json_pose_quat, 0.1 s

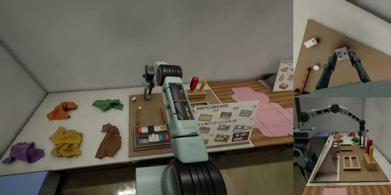R 708 64 62, 7 5 -100, 65 -76 0, 43. Base. Camera 1 129 780, 69 -5 -73, -8 -100 0
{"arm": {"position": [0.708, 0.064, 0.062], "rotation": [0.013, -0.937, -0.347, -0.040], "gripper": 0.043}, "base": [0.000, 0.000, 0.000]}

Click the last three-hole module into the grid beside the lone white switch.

{"arm": {"position": [0.679, 0.068, 0.076], "rotation": [0.015, -0.926, -0.376, -0.037], "gripper": 0.035}}
